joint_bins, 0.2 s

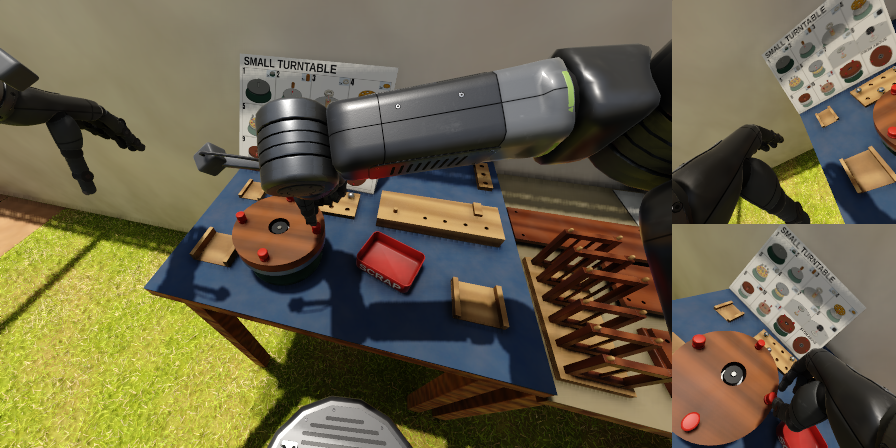R joints 121 6 -96 105 74 -86 101, 450 83 143, 0 0 -100, 100 0 0, 3, tips 16 33 122, 17 59 123, 6 43 73, -10 40 65, -21 39 59. L joints 118 82 -80 109 85 -83 26, 463 418 222, 0 0 -100, -100 0 0, 96, tips 15 12 123, 21 -106 124, 4 -106 125, -13 -107 122, -28 -104 102. Torso joints 186. Base. Head 6 40. Camera 156 11 465, 65 7 -76, 10 -100 -1

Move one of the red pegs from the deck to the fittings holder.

126 128 126 129 126 129 130 49 127 121 130 127 135 130 128 128 129 128 128 129 128 128 128 128 128 128 128 128 128 128 255 128 128 128 128 128 128 128 128 128 128 128 128 128 128 128 128 128 128 128 128 128
